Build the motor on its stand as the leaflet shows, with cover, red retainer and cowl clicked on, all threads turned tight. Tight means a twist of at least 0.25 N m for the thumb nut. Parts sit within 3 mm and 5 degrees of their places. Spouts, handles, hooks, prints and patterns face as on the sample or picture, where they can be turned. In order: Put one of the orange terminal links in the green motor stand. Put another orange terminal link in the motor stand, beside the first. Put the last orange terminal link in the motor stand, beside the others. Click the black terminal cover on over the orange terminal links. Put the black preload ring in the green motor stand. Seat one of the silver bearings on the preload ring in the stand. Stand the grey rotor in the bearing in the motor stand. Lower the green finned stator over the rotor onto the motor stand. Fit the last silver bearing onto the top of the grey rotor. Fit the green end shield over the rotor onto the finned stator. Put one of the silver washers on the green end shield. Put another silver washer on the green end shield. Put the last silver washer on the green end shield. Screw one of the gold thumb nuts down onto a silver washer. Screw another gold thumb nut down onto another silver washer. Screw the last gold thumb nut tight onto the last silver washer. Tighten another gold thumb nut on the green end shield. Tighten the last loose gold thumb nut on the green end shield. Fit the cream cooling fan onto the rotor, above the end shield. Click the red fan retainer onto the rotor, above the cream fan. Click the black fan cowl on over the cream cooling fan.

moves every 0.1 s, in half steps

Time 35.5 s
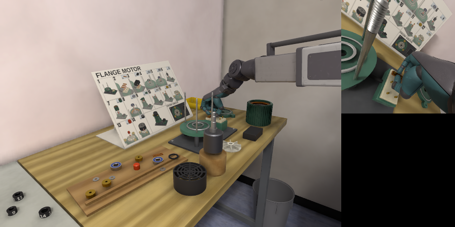C519 R538581466499600501429498571000t518537603i519555603m507536585r491531577l482532569e572528426

Rm500498496r500499496
Ri500497499m500498496r500499496l501499496
Rt500502499i500498499m500499496r500499496l501499496
Rt500502499i500498499m500499496r500499496l501500496
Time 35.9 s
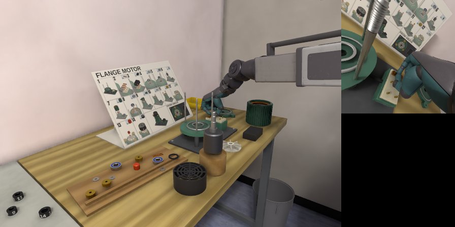C519 R538581466499600501429498571000t518541602i520553602m507533580r492530573l483531564e572528426

Rt500503499i500498499m500499496r500499496l501500497
hold
Rt500501500i500499500l500500501
R500500503t500498502i500500501m499504510r500502508l499502510
R502500504t500502502
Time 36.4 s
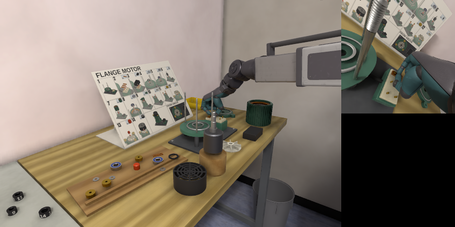C519 R538581466499600501429498571000t517540603i520553603m506534582r492530575l483531566e572528426

Rt500501500i500499499m500503508
Rt501503498i501496497m500500499r500500498l500500499
Rt501501499i501497498m500498496r500499496l501499496
Rm500498496r500499496
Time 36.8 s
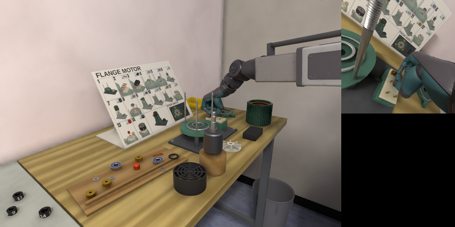C519 R538581466499600501429498571000t518541603i520552602m506535583r492530575l483531566e572528426

Rm500498496r500499496l501500497
Rt500501499m500499497
Rt500500499i499500500m500500499l501500500
R499500502500502500500t500497501i499504501m500501503r500500502l500500502
Rt500494502i498509502m500503506r499501503l499501506
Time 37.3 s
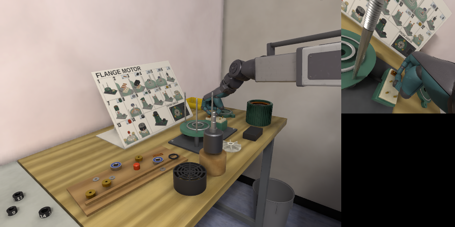C519 R538581466498600501430498571000t518540603i520554602m506534581r492530573l483531565e572528426

R497500500500500500500t500494501i499508502m500503506r499501503
R498502499500498500500t500494501m500501503r500501503
R498504499m500500502
Rt500498500
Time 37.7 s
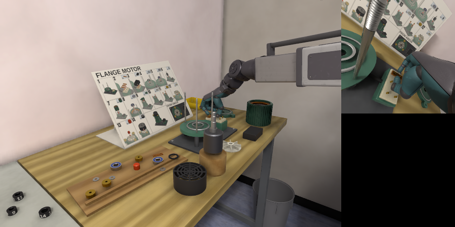C519 R538582466498600501429498571001t518533605i519561604m506536586r492531578l482532570e572528426

Rt500500499
Rl500500501
Rt500501500
hold
R500502500
R500504500i500499500
Rt499504500i500496499
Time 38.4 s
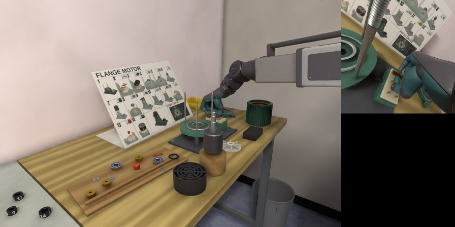C519 R538582466498600501429498571000t518534604i519561604m506536587r492531578l481532570e572529426

Rt500505500i501495499
Ri501495499
Rt500500499i500499500
Rt500501498i500498499m500499498r500500498l501500499
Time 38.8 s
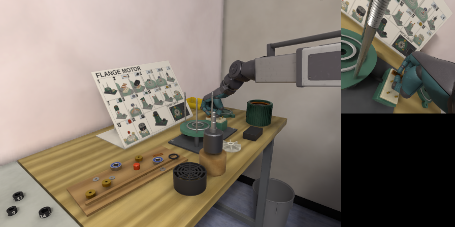C519 R538582466498600501429498571000t517536604i519557604m506536587r492531578l481532570e572529426

Rt500503497i500498498m500498496r500499496l502499496
R499502502i501496498m500498496r500499496
Rt501504498m500498496r500499496l502499496
Rm500498496r500499496l501499496
